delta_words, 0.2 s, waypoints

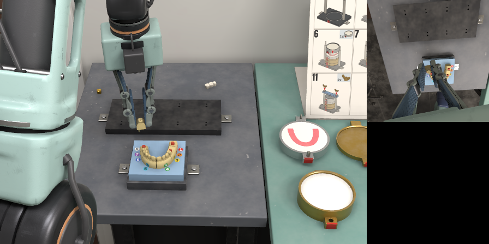R -97 602 732, 0 100 1, 99 0 15, 15. Base. Camera 701, -2 65 76, 100 3 0

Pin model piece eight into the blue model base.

R right 5 down 8 near 13 tipnear 1 cw 7 close 7 B500500500
